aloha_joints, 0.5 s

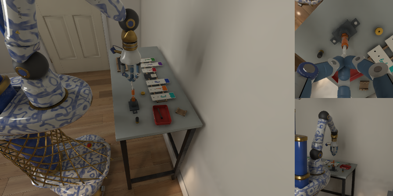R joints 9 12 18 117 -5 51 -16, 436 42 190, 0 0 -100, 90 44 0, 0, tips 0 -7 147, 7 4 147, -6 4 148. Torso joints 514. Base. Camera 445 -552 620, 8 72 -68, 100 -9 3
[0.165, 0.210, 0.308, 2.050, -0.081, 0.889, -0.272, 0.00, 0.000, -0.007, 0.147, 0.007, 0.004, 0.147, -0.006, 0.004, 0.148, 0.514, 0.000, 0.000, 0.000]

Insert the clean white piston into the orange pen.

[0.154, 0.257, 0.301, 2.076, -0.102, 0.820, -0.254, 0.00, 0.000, 0.000, 0.143, -0.001, -0.001, 0.142, 0.003, -0.001, 0.142, 0.514, 0.000, 0.000, 0.000]
